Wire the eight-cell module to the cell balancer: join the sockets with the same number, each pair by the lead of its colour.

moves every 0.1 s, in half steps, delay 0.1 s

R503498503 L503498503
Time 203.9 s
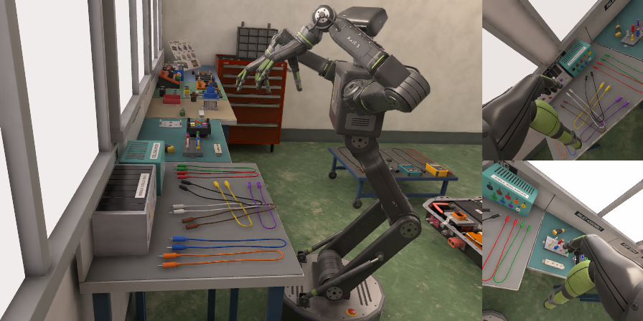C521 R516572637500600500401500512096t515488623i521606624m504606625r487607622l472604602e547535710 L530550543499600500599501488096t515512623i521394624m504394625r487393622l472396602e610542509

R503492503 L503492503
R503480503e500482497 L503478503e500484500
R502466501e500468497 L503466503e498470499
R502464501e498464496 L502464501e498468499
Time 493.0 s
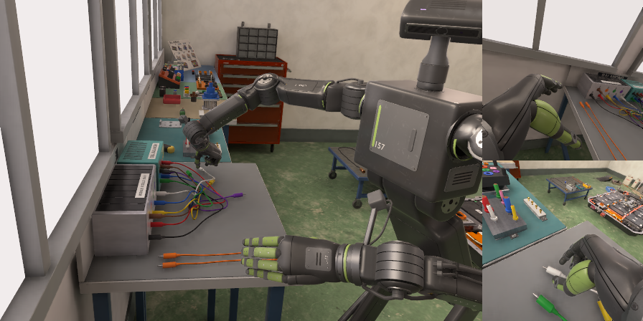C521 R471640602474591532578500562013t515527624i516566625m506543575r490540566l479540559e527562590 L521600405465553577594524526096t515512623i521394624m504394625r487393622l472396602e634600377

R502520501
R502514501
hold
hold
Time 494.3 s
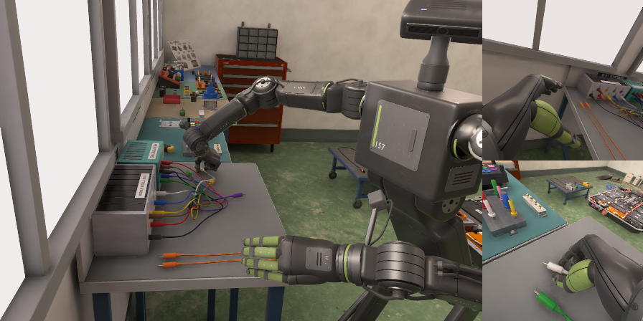C521 R470644602471589535577500563007t517531625i516562625m506543575r490540566l479540559e526564588 L521600405465553577594524526096t515512623i521394624m504394625r487393622l472396602e634600377

R503500503t497507499i500495500
R503496503t498506499i500499500
R506484500500494500500t499509497i501493497m500500499
R505468497500488500500t501514495i503486494m500500497r500500497l500500497e511474518
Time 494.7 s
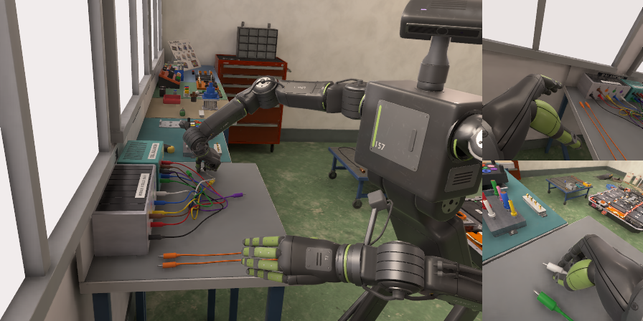C521 R470644602471589535577500563002t516534625i516559626m506543575r490540566l479540559e526564588 L521600405465553577594524526096t515512623i521394624m504394625r487393622l472396602e634600377

R501454493500478500500t501510497i502488496
R495450488500470500500t501509497i501490497m500500497r500500497
R486462485502466501500t501508497i501491497m500500497r500500497l501500498
R479478485502466501500m500500497r500500497l501501498
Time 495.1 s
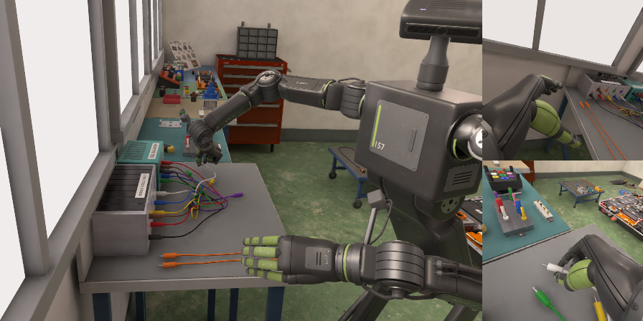C521 R470636600466589530567501574001t516535624i516559625m506543572r490540563l479540557e529559593 L521600405465553577594524526096t515512623i521394624m504394625r487393622l472396602e634600377

R473488485500464500500t501508498m500500497r500500497l501501498
R472492484500464500500m500500497r500500497l500500498
R473494485500466500500
R473496485500466500500m500500497r500501498l500500498
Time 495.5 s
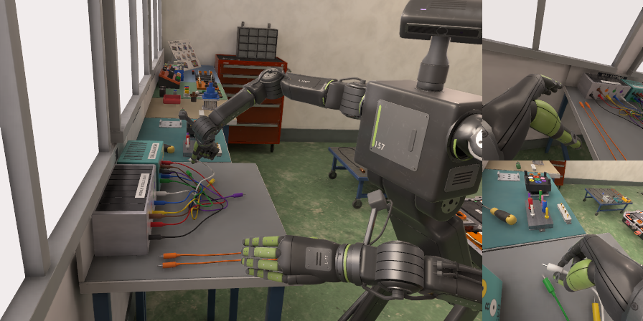C521 R464633597459589520545500589002t516534625i516558625m507544568r491540559l479540554e531557595 L521600405465553577594524526096t515512623i521394624m504394625r487393622l472396602e634600377

R473496485502464501500
R472494484502464501500t502509497m500500497r499501499
R472494484499466502500e509506511
R470494485499466502500m500501498r499501499l500501499
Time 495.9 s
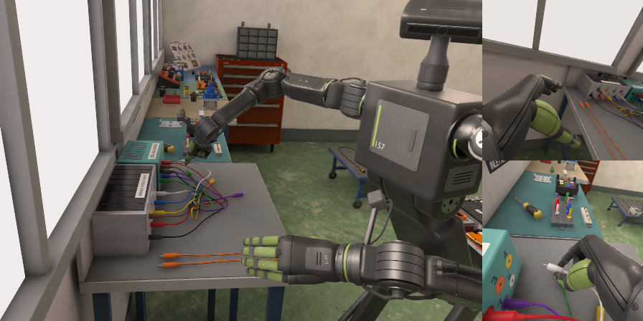C521 R457633593455589509520500598002t516534625i516558625m507544565r490541558l479540552e532557597 L521600405465553577594524526096t515512623i521394624m504394625r487393622l472396602e634600377

R472500487500466500500
R472504487500468500500
R478518492499480502500r500502499
R485524495499490502500
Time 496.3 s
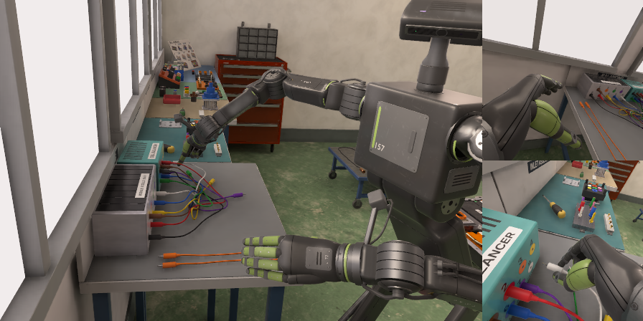C521 R451633590454589498495500600002t517535624i516558625m507545563r490542557l478541551e534558598 L521600405465553577594524526096t515512623i521394624m504394625r487393622l472396602e634600376

R494516498
hold
hold
hold
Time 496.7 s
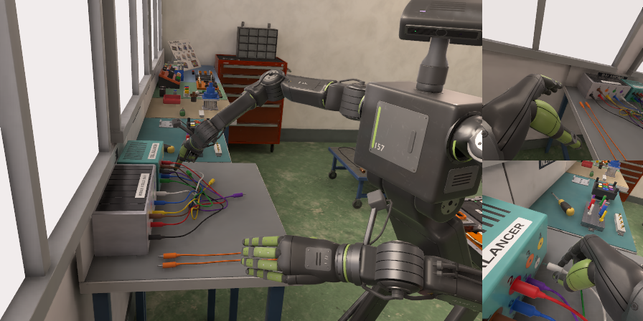C521 R448637589454589495491501600002t517535624i516558625m507545563r490543556l478541551e532559597 L520600405465553577594524526096t515512623i521394624m504394625r487393622l472396602e634600376

hold
R496500499500494506500
R490504497501488511500
R489502498499490510500
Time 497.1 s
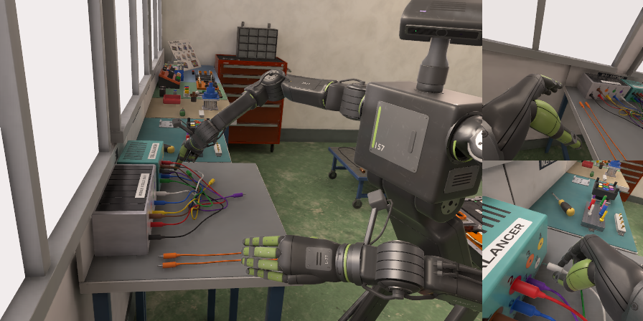C521 R448637589453588494489501599002t517535624i516558625m507545563r490543556l478541551e533560597 L521600405465553577594524526096t515512623i521394624m504394625r487393622l472396602e634600376

R490498499
R494496500
hold
hold
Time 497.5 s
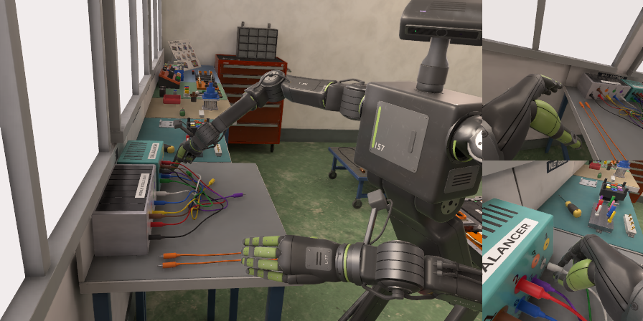C521 R445638589449586492485500599002t517534624i516558625m507545563r490543556l478541551e533560597 L521600405465553577594524526096t515512623i521394624m504394625r487393622l472396602e634600376

R498498499t501510497i501490497
R497500500
R496498499t502512497i502489496
R495498496t503514496i502486495
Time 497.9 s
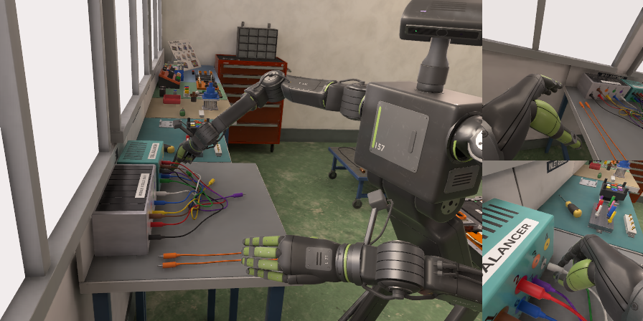C521 R445638589449586492485500599002t516535624i516558625m507545563r490543556l478541551e532560597 L521600405465553577594524526096t515512623i521394624m504394625r487393622l472396602e634600376

R494498495t504516495i503484494
R493496496t504518494i503482493
R491496495t504520493i504480492
R490496494t504522491i504478490
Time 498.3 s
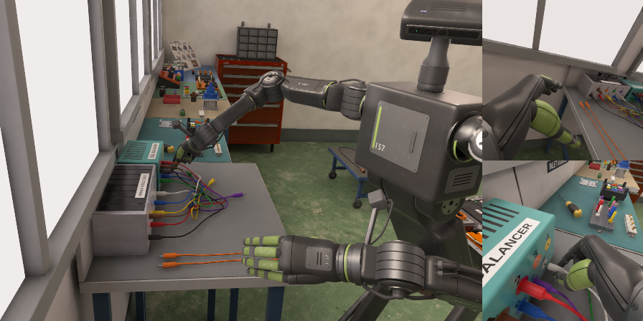C521 R444638589450586492485500599001t516535624i516558625m507545563r490543556l478541551e532561596 L521600405465553577594524526096t515512623i521394624m504394625r487393622l472396602e634601376

Rl500501500
Ri500477489
Rt504521492i501478490
hold
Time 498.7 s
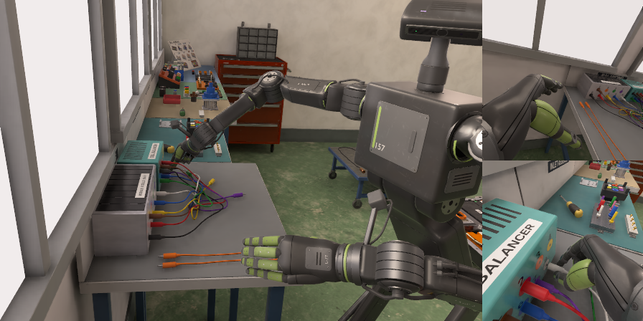C521 R443638588450586493486500599001t517536624i519558625m507545563r490543556l478542551e531561595 L521600405465553577594524526096t515512623i521394624m504394625r487393622l472396602e634601376

hold
R495496496
Rt505522492i500477490
hold
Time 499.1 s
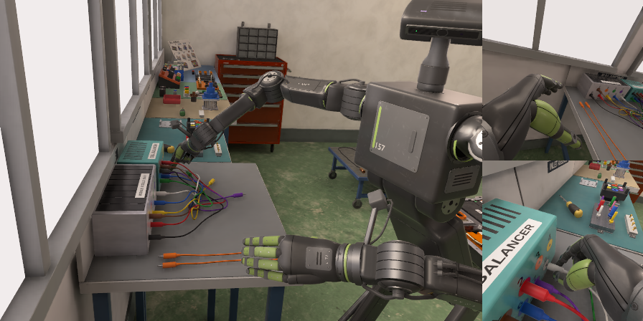C521 R444638589450586493486500599001t517536624i520558625m507545563r490543556l478542551e531561595 L521600405465553577594524526096t515512623i521394624m504394625r487393622l472396602e634601376

Rt505519493i500479490
R500496494t502508498i500492497
R502496494t500499500i499501500
R507498495500502497500t500497500i497503500
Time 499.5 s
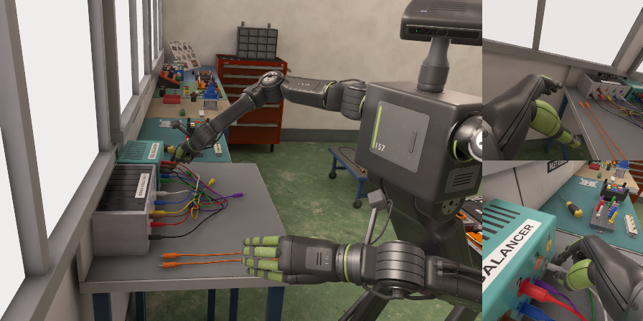C521 R444638589450586493486500599001t518535625i524558626m507545563r490543556l478542551e531561595 L521600405465553577594524526096t515512623i521394624m504394625r487393622l472396602e634601376

R513498500502506494500i500502500
R514498502502506494500
R516498503501506493500
Rt499499500i498500500m500499502r500499502l500499501
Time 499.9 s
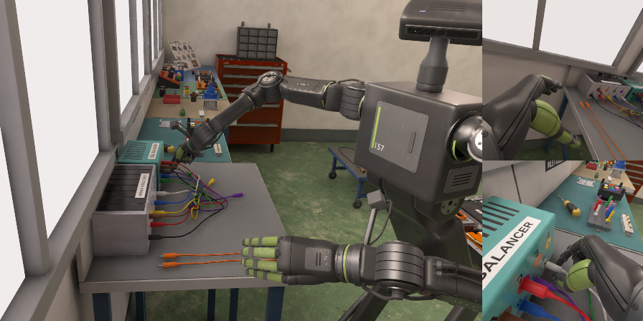C521 R445638588452588495488500599006t517532625i520561626m507545563r490543556l478542551e531560595 L520600405465553577594524526096t515512623i521394624m504394625r487393622l472396602e634600376

R504498501501502498500
R503498500i498501500m500499505r500500503l500500503
Rt499500500i498501500m500500506r500500504l500499503
Rt498504500i497496500m500500509r500498508l501498507
